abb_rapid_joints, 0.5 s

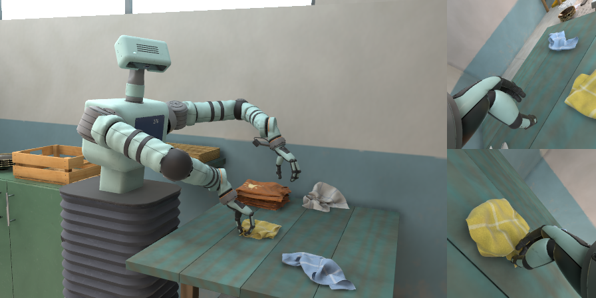R joints 79 23 -92 97 59 -92 131, 465 33 813, 2 0 -100, 100 3 2, 9, tips 13 30 105, 18 55 105, 3 49 105. L joints 82 71 -77 106 82 -60 64, 558 212 978, 1 -1 -100, -96 28 -1, 40, tips 13 -13 104, 18 -65 105, 3 -65 105. Torso joints 250. Base. Camera 931 -1255 1324, -39 91 -16, 92 40 3
T_ROB_R: MoveAbsJ [78.9,22.7,-91.9,97.2,58.7,-92.1,131.1], vmax, fine, tool0;
T_ROB_R: g_MoveTo 9.3;
T_ROB_R: Set_thumb [12.7,30.1,104.8];
T_ROB_R: Set_index [17.8,54.7,104.9];
T_ROB_R: Set_middle [3.1,49.3,105.1];
T_ROB_L: MoveAbsJ [82.0,71.0,-76.6,106.3,81.8,-60.5,64.2], vmax, fine, tool0;
T_ROB_L: g_MoveTo 39.9;
T_ROB_L: Set_thumb [13.0,-12.8,104.4];
T_ROB_L: Set_index [18.0,-65.5,105.4];
T_ROB_L: Set_middle [3.5,-65.3,105.2];
Set_torso [250.0];
Set_base [0.0,0.0,0.0];

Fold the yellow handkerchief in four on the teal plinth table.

T_ROB_R: MoveAbsJ [78.8,22.7,-92.0,96.4,58.8,-91.2,130.3], vmax, fine, tool0;
T_ROB_R: g_MoveTo 0.0;
T_ROB_R: Set_thumb [12.8,38.5,104.6];
T_ROB_R: Set_index [17.7,49.0,105.4];
T_ROB_R: Set_middle [3.0,40.1,105.5];
T_ROB_L: MoveAbsJ [82.1,71.0,-76.6,106.2,81.8,-60.5,64.1], vmax, fine, tool0;
T_ROB_L: g_MoveTo 39.8;
T_ROB_L: Set_thumb [13.0,-12.3,104.5];
T_ROB_L: Set_index [17.9,-65.7,105.4];
T_ROB_L: Set_middle [3.5,-65.4,105.2];
